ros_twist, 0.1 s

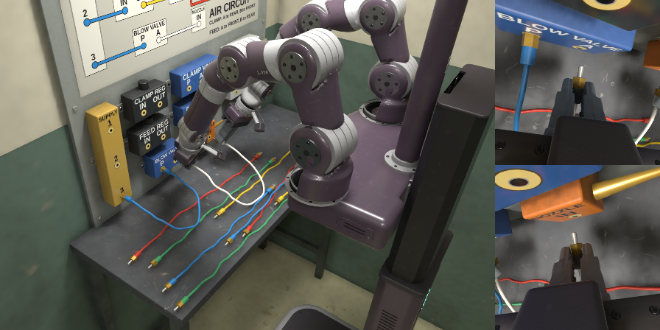R 524 -84 926, 43 32 -84, 1 -94 -35, 13. L 520 83 927, 42 -32 -85, 1 -94 35, 13. Base. Camera -219 857 1693, 45 -67 -59, -81 -58 3

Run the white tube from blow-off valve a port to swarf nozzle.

right_twist: {linear: {x: 0.031, y: 0.005, z: -0.013}, angular: {x: 0.00, y: 0.00, z: 0.00}}
right_gripper: {position: 0.000}
left_twist: {linear: {x: 0.029, y: -0.010, z: -0.013}, angular: {x: 0.00, y: 0.00, z: 0.00}}
left_gripper: {position: 0.000}
cmd_vel: {linear: {x: 0.000, y: 0.000}, angular: {z: 0.00}}
